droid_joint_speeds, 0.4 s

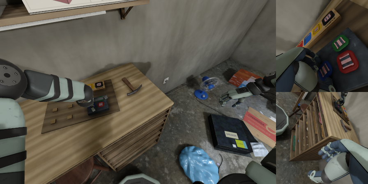R joints 140 57 -15 62 -8 -77 -113, 417 -540 89, -4 -2 -100, 31 95 -3, 42, tips 13 12 104, 18 66 105, 3 66 105, -11 67 102. L joints 127 7 22 104 39 9 25, 555 206 29, -1 0 -100, -88 -48 1, 27, tips 13 -12 91, 13 -67 91, 5 -37 62, -8 -33 55. Torso joints 678. Base. Head -8 48. Camera 133 -13 589, 66 -9 -75, -14 -99 0

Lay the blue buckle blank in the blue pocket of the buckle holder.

[-0.01, 0.00, 0.01, -0.01, 0.00, 0.00, 0.00, 0.48, 0.000, 0.000, 0.000, 0.000, 0.000, 0.000, 0.000, 0.000, 0.000, 0.000, 0.000, 0.000, -0.02, 0.00, -0.01, -0.01, -0.01, 0.01, 0.00, 0.74, 0.000, -0.011, -0.001, 0.002, 0.015, -0.002, 0.000, 0.001, -0.006, -0.001, -0.001, -0.006, 0.000, 0.000, 0.000, 0.000, 0.00, 0.00]
